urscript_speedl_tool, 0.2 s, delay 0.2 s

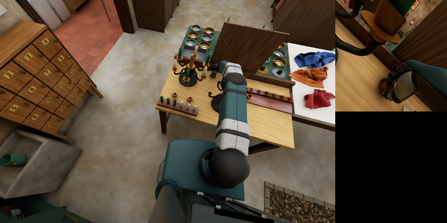R 388 856 757, 0 100 0, 28 0 96, 21, tips 15 29 124, 25 65 126, 6 65 125. Base. Camera 886, 0 90 43, 100 0 0

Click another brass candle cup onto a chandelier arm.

speedl(in_tool([-0.003, -0.012, -0.090, 0.00, -0.02, -0.02]), a=5)
rq_move(239)
set_thumb([0.000, 0.000, 0.000])
set_index([0.000, 0.000, 0.000])
set_middle([0.000, 0.000, 0.000])
set_base([0.000, 0.000, 0.00])
